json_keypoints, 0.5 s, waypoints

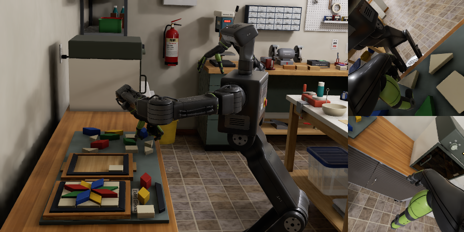R 250 -321 260, -1 0 -100, 97 26 -1, 96, tips 15 -12 123, 21 106 124, 4 106 125, -13 107 122, -28 104 102. L 361 265 33, 0 0 -100, 97 25 0, 28, tips 16 -17 107, 16 -76 108, 7 -44 74, -9 -40 66, -21 -39 60. Base. Camera -286 1931 615, 30 -92 -25, -95 -32 4
{"right": {"points": [251.1, -321.3, 380.4, 194.0, -336.4, 260.9, 306.0, -306.2, 259.9], "thumb": [15.0, -12.1, 123.1], "index": [21.1, 105.7, 124.2], "middle": [4.0, 106.3, 125.3], "ring": [-12.5, 106.7, 121.6], "little": [-28.1, 104.4, 102.2]}, "left": {"points": [362.0, 265.0, 153.3, 384.5, 271.4, 33.2, 338.4, 259.4, 33.4], "thumb": [16.0, -17.1, 107.1], "index": [16.4, -76.1, 108.2], "middle": [6.6, -43.6, 74.3], "ring": [-9.5, -40.4, 66.3], "little": [-20.9, -39.2, 59.5]}, "base": [0.0, 0.0, 0.000]}

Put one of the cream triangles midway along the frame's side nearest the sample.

{"right": {"points": [251.2, -321.0, 380.4, 194.0, -336.2, 261.0, 306.0, -305.9, 259.9], "thumb": [14.9, -12.0, 123.1]}, "left": {"points": [362.8, 264.8, 140.1, 383.2, 270.5, 20.0, 341.2, 259.9, 20.2], "thumb": [16.4, -20.9, 106.1], "index": [16.7, -71.7, 107.4], "middle": [6.6, -43.6, 73.4], "ring": [-10.5, -40.4, 65.3], "little": [-21.2, -39.7, 59.0]}, "base": [0.1, 0.1, 0.000]}
